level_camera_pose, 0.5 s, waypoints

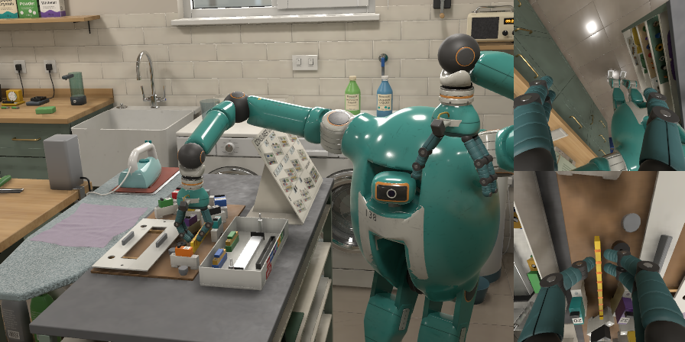R -208 708 1644, -4 100 0, -98 -4 19, 11, tips 0 -14 146, 12 14 146, -12 14 147. L 350 396 1136, 0 100 0, -72 0 69, 126, tips 0 75 145, 12 -74 147, -12 -74 147. Base. Camera 1647, -1 30 95, 100 5 0
R448677661496600500402496519011t500500500i500500500m500500500 L588599534500600500428500569126t500500500i500500500m500500500 B500500500

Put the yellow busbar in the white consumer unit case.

R448677661495600500402495520000t500509498i500493498m500492498
